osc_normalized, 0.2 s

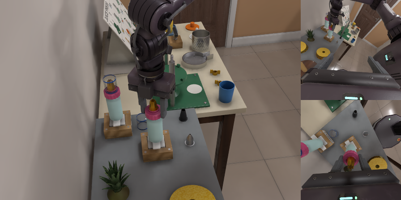R 520 -332 964, 0 0 -100, -84 54 0, 47. L 310 47 1181, -5 -87 -50, -90 -18 40, 110. Camera 592 245 1497, -9 -76 -65, -98 16 -6

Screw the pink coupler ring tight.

[-0.001, -0.002, 0.000, 0.001, -0.004, -0.654, 0.34, 0.000, 0.000, 0.000, 0.000, 0.000, 0.000, -1.00]
